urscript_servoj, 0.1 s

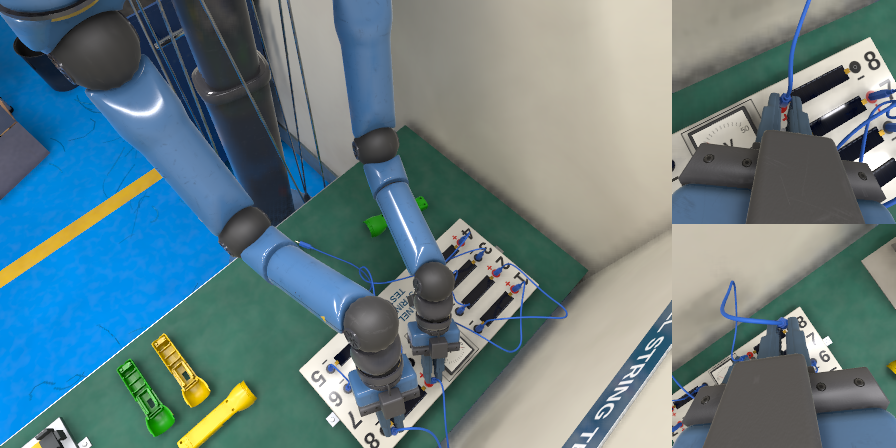R joints -17 31 89 -16 -88 26, 698 -94 254, 56 -12 -82, -23 -97 -1, 11. L joints -13 19 74 10 -52 -16, 674 49 82, 61 -28 -74, -42 -91 0, 12. Torso joints 737. Base. Camera 657 -171 1011, -38 22 -90, 51 86 -1
servoj([-0.2928, 0.5457, 1.5489, -0.2825, -1.5424, 0.4539]) # right
rq_move(226) # right
servoj([-0.2215, 0.3251, 1.2939, 0.1824, -0.9040, -0.2740]) # left
rq_move(221) # left
set_torso([0.737])
set_base([0.000, 0.000, 0.0000])

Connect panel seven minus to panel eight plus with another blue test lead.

servoj([-0.2932, 0.5448, 1.5512, -0.2828, -1.5429, 0.4541]) # right
rq_move(255) # right
servoj([-0.2209, 0.3260, 1.2781, 0.1848, -0.8889, -0.2785]) # left
rq_move(254) # left
set_base([0.000, 0.000, -0.0002])
